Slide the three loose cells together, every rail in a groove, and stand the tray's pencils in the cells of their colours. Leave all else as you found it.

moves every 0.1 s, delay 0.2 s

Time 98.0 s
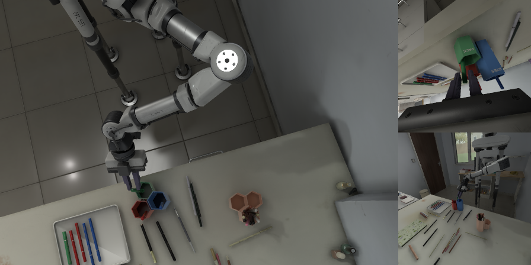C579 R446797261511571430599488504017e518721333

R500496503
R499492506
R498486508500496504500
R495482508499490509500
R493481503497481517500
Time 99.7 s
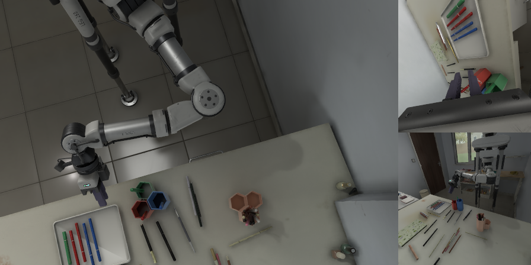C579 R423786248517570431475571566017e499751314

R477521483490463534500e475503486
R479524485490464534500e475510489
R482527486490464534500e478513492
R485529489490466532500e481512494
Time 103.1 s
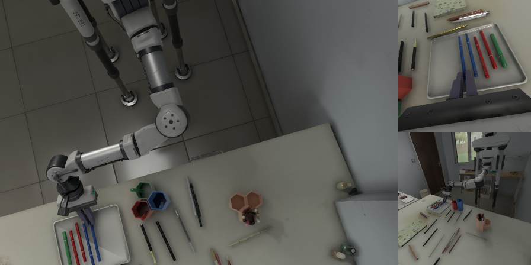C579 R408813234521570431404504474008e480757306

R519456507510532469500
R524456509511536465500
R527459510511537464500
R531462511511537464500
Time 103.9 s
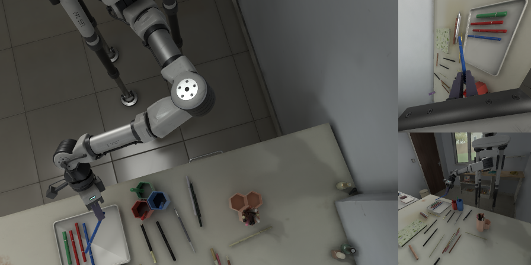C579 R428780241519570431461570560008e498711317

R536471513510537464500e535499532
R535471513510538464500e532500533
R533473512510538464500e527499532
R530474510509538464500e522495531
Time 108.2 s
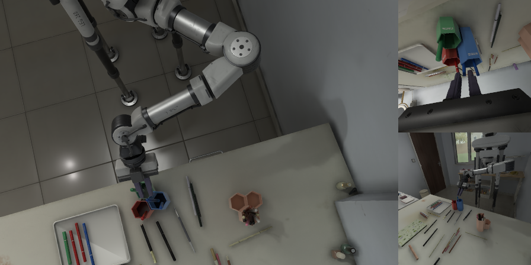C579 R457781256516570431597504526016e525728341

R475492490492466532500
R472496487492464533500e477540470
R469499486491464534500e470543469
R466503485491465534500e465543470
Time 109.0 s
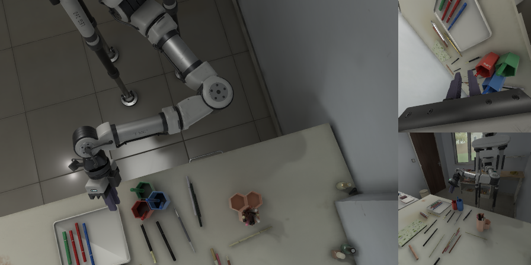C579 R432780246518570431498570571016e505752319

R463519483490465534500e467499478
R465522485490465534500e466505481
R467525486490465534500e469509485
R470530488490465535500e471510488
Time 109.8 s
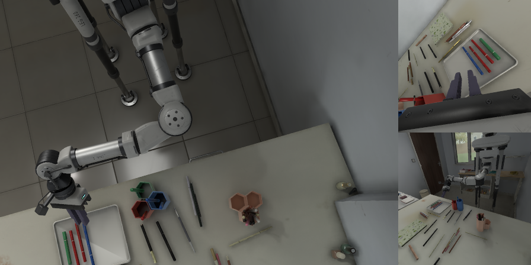C579 R405801234520570432403523495016e479755305

R494516498496486514500e493506499
R497506499498493507500
hold
hold
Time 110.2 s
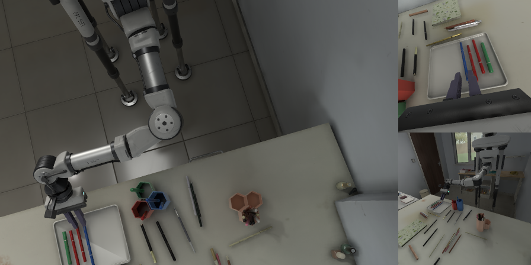C579 R402808233521570431404500471016e475758304

hold
R502505498
R503511495
R503517494
R502520494e498501500
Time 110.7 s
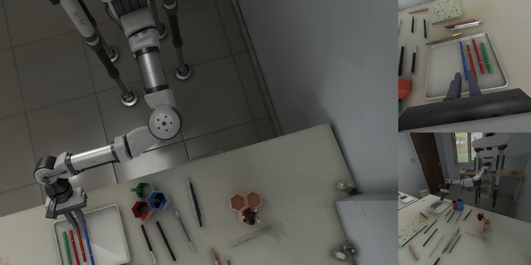C579 R403810232521570431404500471016e475759304

R502517496e497496498
R501511498e499494498
Re500496499
hold
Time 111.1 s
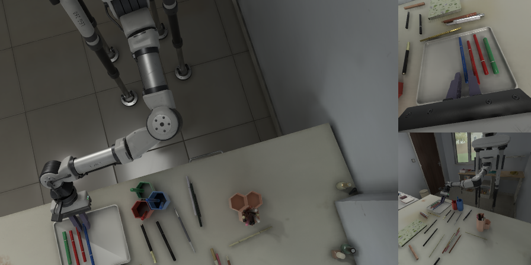C579 R403817230521570431404500471016e474758304

hold
R500502500500500500484
hold
hold
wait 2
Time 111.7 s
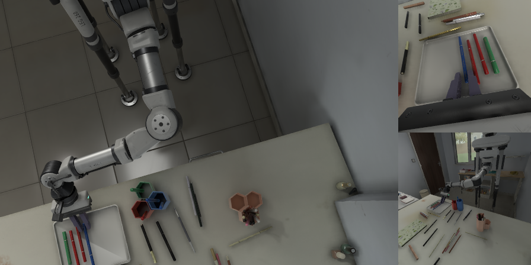C579 R403817230521569431404500471009e474758304

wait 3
R500497500501501500500
R500489500501502499500
R501474500501504496500
R502462501502507493500
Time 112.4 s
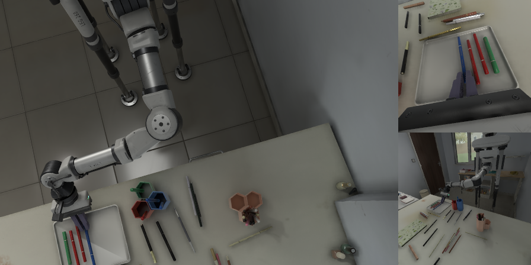C579 R403816230520570431404500472008e474756304

R503451501503512489500
R506445502504516486500
R509442503504519483500
R512442505505520481500
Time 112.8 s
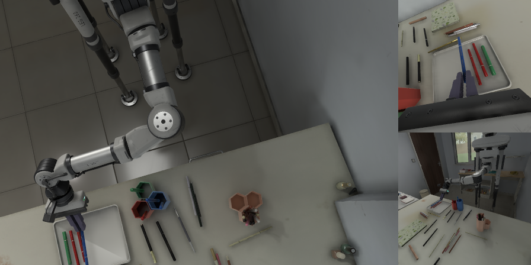C579 R404799230519569431402513485008e478743303

R516444506505522478500
R521446509506525477500
R527450511506527475500
R533454513506529473500
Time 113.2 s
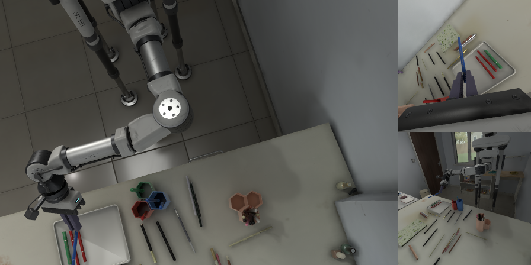C579 R410775233518569429410541517008e486723307

R537459515506531471500e534460533
R542464517507532470500e539478535
R545469519506532468500e543494536
R548474520505533467500e544503539
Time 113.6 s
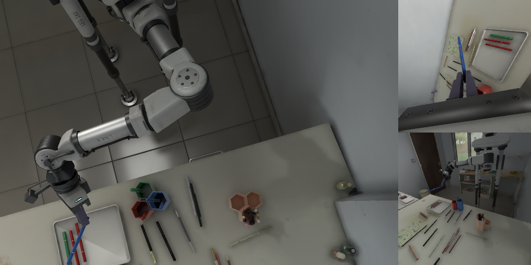C579 R424756238514568428448567553008e500707320

R549478520505534466500e541500543
R549482519506535466500e537493549
R546487519505535465500e534501547
R543493518504535465500e530506545
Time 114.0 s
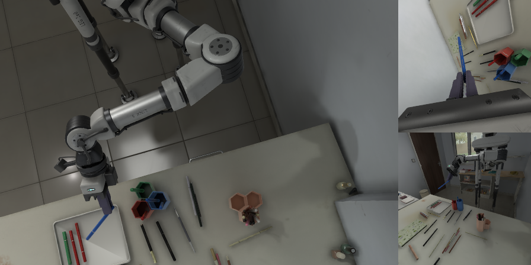C579 R444746247511568427513572568008e518706339

R538501515504535465500
R532507512504535465500
R523513510503533466500
R516517507502530470500e511511519
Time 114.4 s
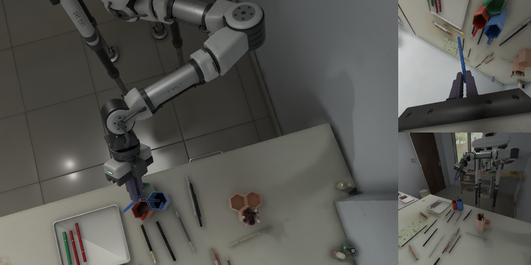C579 R462744254508567426575545549008e528706357

R510516504502522478500e509517509
R505512502501514486500e505510505
R501506501500507493500
hold
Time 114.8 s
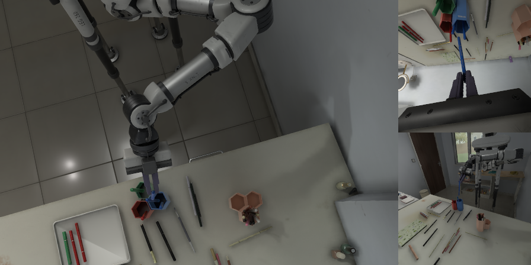C579 R468750257505567426598511516008e531710363

hold
hold
R500504500
R500511500
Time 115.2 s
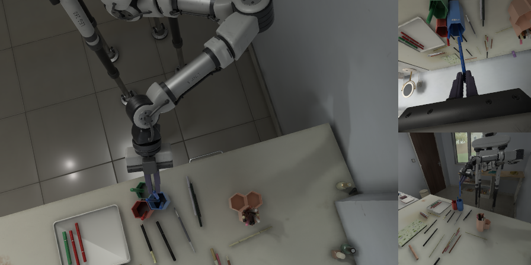C579 R468751257504566425599507512008e531710363

R500522500
R500533500
R500541500
R500545500
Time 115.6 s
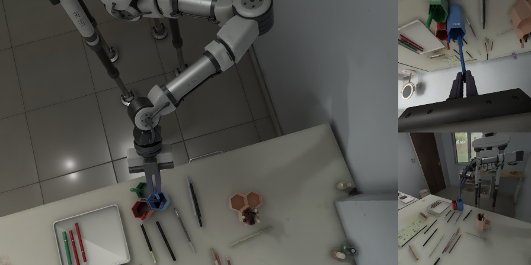C579 R468759257504566425599507512008e532714362

R500546501
R500545501
R500538501
R500531500e501523496
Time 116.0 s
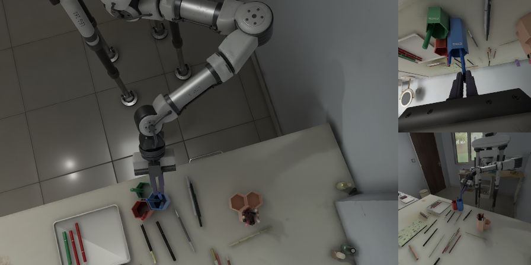C579 R468778257504566425599507512008e533726359

R500520500e501518498
R500511500500500500510
R500504501500500500508
R500501500
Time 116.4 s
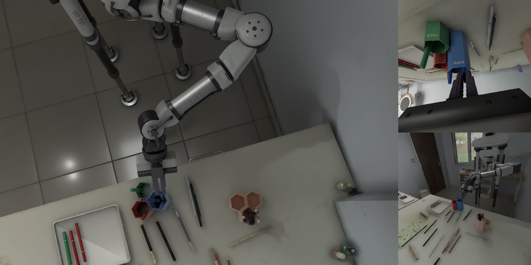C579 R468788257504566425599508512008e534733358

hold
hold
hold
hold
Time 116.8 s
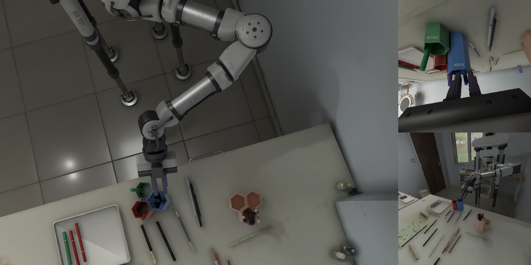C579 R468788257504566425599508512016e534733358

hold
R500496503
R499492506500499501500
R497486508500495505500
R493481508500490510500
R486478503499481519500
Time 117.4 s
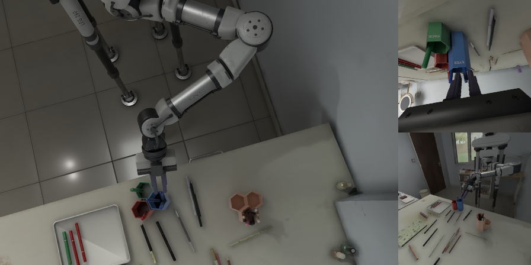C579 R467785259504566425598510515016e534732359

R478479496498472528500
R470484489497466534500
R464489485497464536500
R457494483496463537500
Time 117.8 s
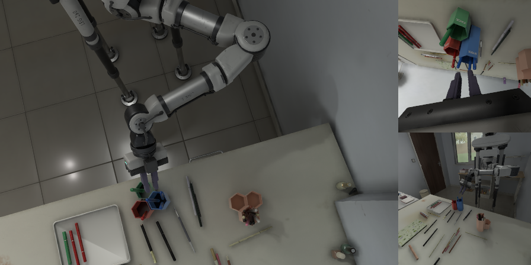C579 R459776258507567426577544547016e531742351

R453498481496462537500
R450504480495461537500e451532449
R448509479494461537500e453507452
R447514478493462537500e456485456
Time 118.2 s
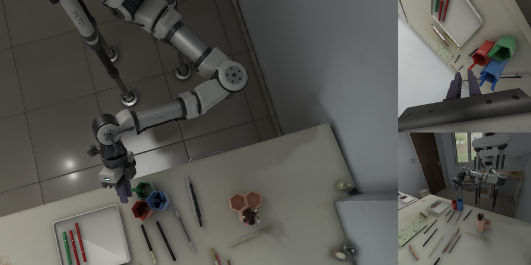C579 R440775250511568428511571569016e513758329

R447517478493462536500e458476460
R449523479493462536500e454484465
R451529481492462536500e454491471
R456535482491461537500e454499477
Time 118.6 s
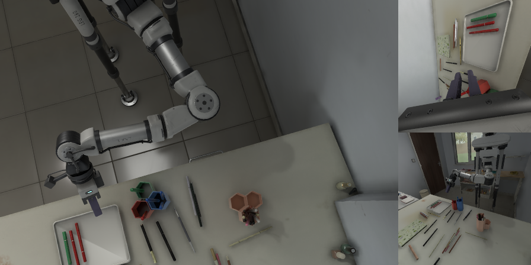C579 R418783241516569429439563548016e494751312

R461538484491462536500e457506483
R468541487492464534500e463513489
R475540489492468530500e469514493
R485531493494476522500e479510496
